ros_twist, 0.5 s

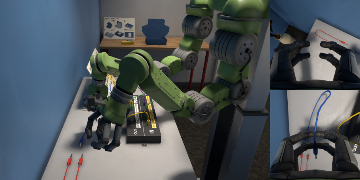R 577 -4 137, 15 -17 -97, -98 -15 -13, 0, tips 18 -8 131, 18 6 131, -18 8 131, -18 -8 130. L 527 402 259, 45 20 -87, 41 -91 0, 23, tips 18 20 130, 18 -20 130, -18 -20 131, -18 20 131. Base. Camera 452 921 678, -6 -90 -43, -100 5 3

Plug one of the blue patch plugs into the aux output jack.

right_twist: {linear: {x: -0.085, y: -0.148, z: 0.147}, angular: {x: -0.69, y: -0.35, z: 0.36}}
right_gripper: {position: 0.000}
right_thumb: {thumb_x: 0.000, thumb_y: 0.001, thumb_z: 0.000}
right_index: {index_x: 0.000, index_y: 0.000, index_z: -0.001}
right_middle: {middle_x: 0.000, middle_y: 0.000, middle_z: 0.000}
right_ring: {ring_x: 0.000, ring_y: 0.002, ring_z: 0.000}
left_twist: {linear: {x: 0.000, y: 0.000, z: 0.000}, angular: {x: 0.00, y: 0.00, z: 0.00}}
left_gripper: {position: 0.024}
left_thumb: {thumb_x: 0.000, thumb_y: 0.000, thumb_z: 0.000}
left_index: {index_x: 0.000, index_y: 0.000, index_z: 0.000}
left_middle: {middle_x: 0.000, middle_y: 0.000, middle_z: 0.000}
left_ring: {ring_x: 0.000, ring_y: 0.000, ring_z: 0.000}
cmd_vel: {linear: {x: 0.000, y: 0.000}, angular: {z: 0.000}}
